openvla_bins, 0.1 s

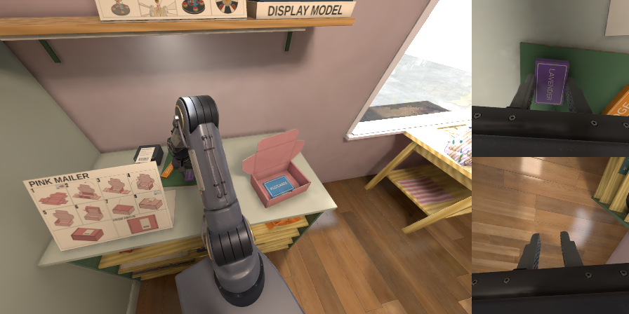R 453 456 351, 10 65 76, -47 -64 61, 28. L -245 93 831, 0 69 72, -100 6 -5, 42. Base. Head 62 46. Camera 698, 0 -69 -72

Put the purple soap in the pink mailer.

128 128 128 128 128 128 66 137 126 114 128 128 128 92 128 128 128 128 128
